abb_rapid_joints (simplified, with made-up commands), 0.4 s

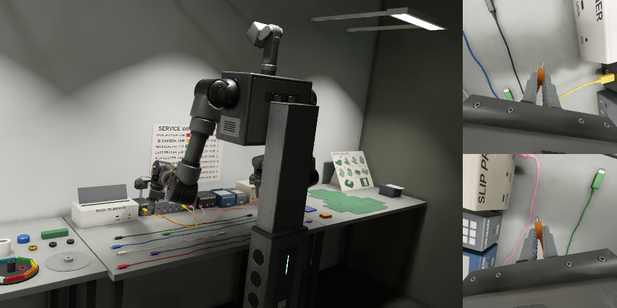R joints -6 13 -1 105 9 -93 58, 391 -381 845, 10 -21 -97, -89 -46 1, 11. L joints -3 15 -18 104 14 -94 66, 400 303 840, 11 19 -98, 86 -50 0, 11. Torso joints 918. Base. Camera -1086 1131 1436, 75 -64 -17, -64 -76 10
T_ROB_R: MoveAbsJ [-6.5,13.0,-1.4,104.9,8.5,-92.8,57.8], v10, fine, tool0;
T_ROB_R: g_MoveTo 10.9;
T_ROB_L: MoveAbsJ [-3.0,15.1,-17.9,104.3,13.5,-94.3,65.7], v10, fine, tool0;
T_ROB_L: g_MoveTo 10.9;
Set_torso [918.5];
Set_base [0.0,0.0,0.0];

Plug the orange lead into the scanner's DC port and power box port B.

T_ROB_R: MoveAbsJ [-4.3,10.7,-7.5,106.2,2.7,-93.0,50.7], v200, fine, tool0;
T_ROB_R: g_MoveTo 0.0;
T_ROB_L: MoveAbsJ [-4.3,10.2,-7.2,104.7,5.4,-91.5,45.2], v150, fine, tool0;
T_ROB_L: g_MoveTo 0.0;
Set_base [-0.1,0.0,0.0];
